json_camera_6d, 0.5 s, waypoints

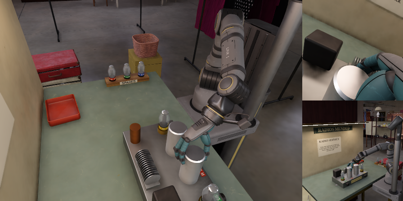R 119 161 561, 2 95 32, -98 8 -18, 51, tips 15 9 104, 18 72 105, 4 72 104. Base. Camera 618, 4 -78 -62
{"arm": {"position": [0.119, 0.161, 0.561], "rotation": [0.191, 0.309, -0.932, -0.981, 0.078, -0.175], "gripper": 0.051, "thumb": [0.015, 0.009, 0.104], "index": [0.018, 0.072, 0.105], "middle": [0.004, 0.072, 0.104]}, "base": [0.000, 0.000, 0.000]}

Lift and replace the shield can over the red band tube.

{"arm": {"position": [0.119, 0.163, 0.561], "rotation": [0.182, 0.326, -0.928, -0.983, 0.083, -0.163], "gripper": 0.036, "thumb": [0.016, 0.049, 0.092], "index": [0.017, 0.045, 0.100], "middle": [0.003, 0.058, 0.102]}, "base": [0.000, 0.000, 0.000]}
